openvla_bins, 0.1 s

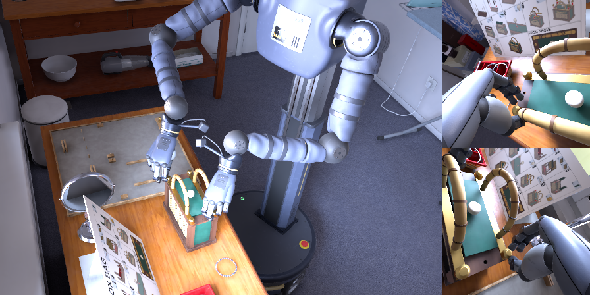R -178 89 1461, -9 74 66, -35 60 -72, 10, tips 13 37 122, 23 58 124, 6 65 123, -10 40 62, -21 40 56. L -28 189 1373, -9 74 67, 38 -59 71, 21, tips 15 -29 124, 24 -65 125, 7 -65 125, -10 -41 64, -22 -39 58. Base. Camera 1202, 9 -74 -67

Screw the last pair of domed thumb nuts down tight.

128 128 128 128 128 128 0 128 127 128 128 130 129 128 128 129 128 128 128 128 128 128 128 128 128 128 128 128 54 128 128 128 128 128 128 128 128 128 128 128 128 128 128 129 128 128 128
